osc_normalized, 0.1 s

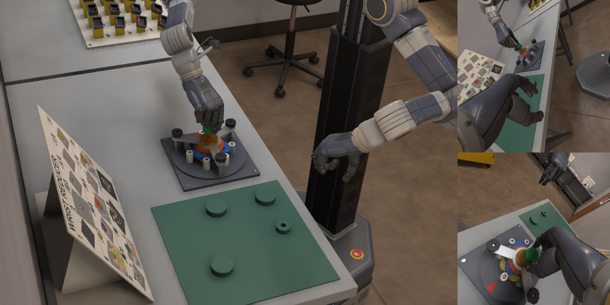R 472 9 107, -1 0 -100, -2 100 0, 18, tips 15 23 124, 15 68 126, 7 45 63, -10 43 56, -22 42 51. L 375 356 133, 0 0 -100, -27 96 0, 40, tips 15 -19 125, 24 -75 126, 6 -74 125, -10 -40 66, -21 -39 60. Base. Camera 1349 1070 1125, -52 -58 -63, -77 64 4

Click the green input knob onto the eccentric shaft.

[0.000, 0.000, -0.010, -0.007, 0.009, 0.000, 0.95, 0.000, 0.000, 0.000, 0.000, 0.000, 0.000, 0.000, 0.000, 0.000, 0.000, 0.000, 0.000, 0.000, 0.000, 0.000, 0.000, 0.000, 0.000, 0.000, 0.000, 0.000, 0.15, 0.000, 0.000, 0.000, 0.000, 0.000, 0.000, 0.000, 0.000, 0.000, 0.000, 0.000, 0.000, 0.000, 0.000, 0.000, 0.000, 0.000, 0.000]
